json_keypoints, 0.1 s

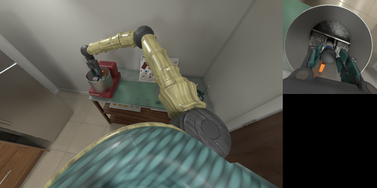R 928 -175 237, 1 0 -100, 70 72 1, 52. Base. Head -39 52. Camera 108 -48 840, 47 -39 -79, -64 -77 0
{"arm": {"points": [926.8, -175.3, 357.2, 902.6, -200.9, 236.9, 952.9, -149.1, 237.4]}, "base": [0.0, 0.0, 0.000], "head": [-0.689, 0.910]}

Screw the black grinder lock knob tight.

{"arm": {"points": [926.9, -174.8, 356.7, 916.2, -209.6, 236.8, 939.9, -141.3, 236.6]}}
